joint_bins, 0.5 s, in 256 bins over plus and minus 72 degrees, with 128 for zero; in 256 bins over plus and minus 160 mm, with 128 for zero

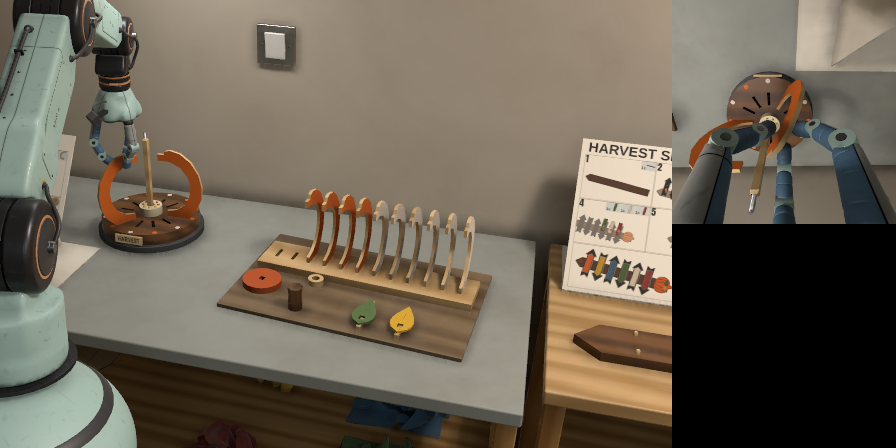R joints -16 46 62 0 66 -45, 610 179 183, 0 2 -100, 49 87 1, 22, tips 0 -19 147, 16 10 146, -16 10 147. Torso joints 307. Base. Camera -773 -615 831, 87 21 -45, 25 -97 3

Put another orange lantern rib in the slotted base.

129 123 126 128 134 132 40 128 128 128 128 128 128 128 128 128 128 128 128 128
